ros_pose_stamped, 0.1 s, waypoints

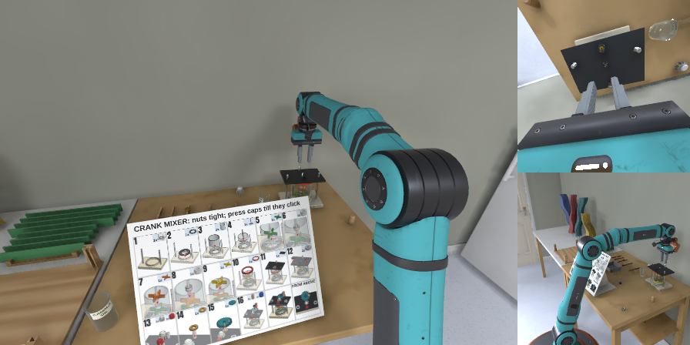R 811 127 994, 0 0 -100, -18 98 0, 28. Base. Camera -66 252 1393, 88 6 -47, 7 -100 -1
pose: {position: {x: 0.8112, y: 0.1273, z: 0.9935}, orientation: {x: 0.088, y: -0.996, z: 0.001, w: 0.001}}
gripper: {position: 0.0280}
base: {forward: 0.0000, left: 0.0000, turn_left: 0.000}

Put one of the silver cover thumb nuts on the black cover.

pose: {position: {x: 0.7076, y: 0.0721, z: 0.9855}, orientation: {x: 0.088, y: -0.996, z: 0.001, w: 0.001}}
gripper: {position: 0.0489}
base: {forward: 0.0001, left: -0.0005, turn_left: 0.000}
